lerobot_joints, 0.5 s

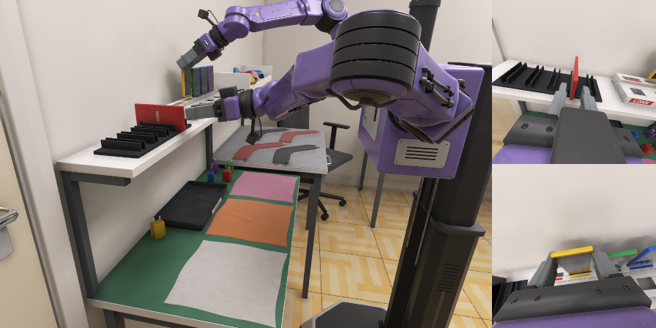R joints 145 13 40 81 88 48 52, 702 -110 1210, 82 -1 -58, -2 -100 -1, 64. L joints 126 54 53 133 -143 -79 128, 575 173 1109, 98 -2 -18, -2 -100 1, 29. Torso joints 736. Base. Camera 310 873 1254, 18 -92 -35, -98 -19 2
{"right_j1.pos": 144.6, "right_j2.pos": 12.9, "right_j3.pos": 39.9, "right_j4.pos": 80.8, "right_j5.pos": 87.7, "right_j6.pos": 48.2, "right_j7.pos": 51.6, "right_grip.pos": 68, "left_j1.pos": 125.6, "left_j2.pos": 54.2, "left_j3.pos": 53.1, "left_j4.pos": 132.6, "left_j5.pos": -143.1, "left_j6.pos": -79.2, "left_j7.pos": 128.3, "left_grip.pos": 31, "t1.pos": 735.9, "forward.pos": 0.0, "left.pos": 0.0, "turn_left.pos": 0.0}

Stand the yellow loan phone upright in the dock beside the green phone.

{"right_j1.pos": 144.2, "right_j2.pos": 12.8, "right_j3.pos": 39.6, "right_j4.pos": 80.9, "right_j5.pos": 87.1, "right_j6.pos": 47.5, "right_j7.pos": 52.5, "right_grip.pos": 57, "left_j1.pos": 125.6, "left_j2.pos": 54.2, "left_j3.pos": 53.1, "left_j4.pos": 132.6, "left_j5.pos": -143.1, "left_j6.pos": -79.2, "left_j7.pos": 128.3, "left_grip.pos": 31, "t1.pos": 736.0, "forward.pos": 0.0, "left.pos": 0.0, "turn_left.pos": 0.0}
